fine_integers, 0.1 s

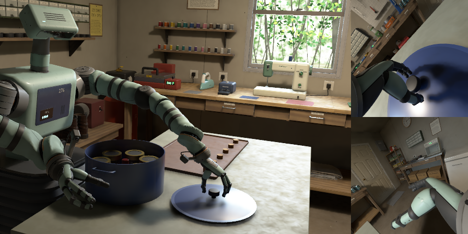R 555 -426 208, 92 18 -34, 19 -98 0, 81, tips 13 -10 103, 20 86 105, 5 88 105. L 706 61 45, 0 0 -100, -100 -8 0, 56, tips 13 -5 105, 20 -73 105, 5 -74 105. Base. Camera 979 -1097 571, -34 91 -23, 93 35 5
55473,-42556,20799,-24767,-2370,-17383,8060,1278,-981,10326,1994,8649,10521,505,8841,10490,70592,6145,4539,-23084,21306,64,5566,1280,-510,10455,1971,-7317,10511,521,-7356,10491,0,0,0

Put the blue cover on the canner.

55476,-42567,20783,-24769,-2367,-17375,8060,1293,-1068,10324,1991,8802,10489,503,8844,10485,70601,6137,4537,-23085,21304,64,4591,1280,-995,10456,1972,-6771,10511,521,-6898,10489,3,-6,0
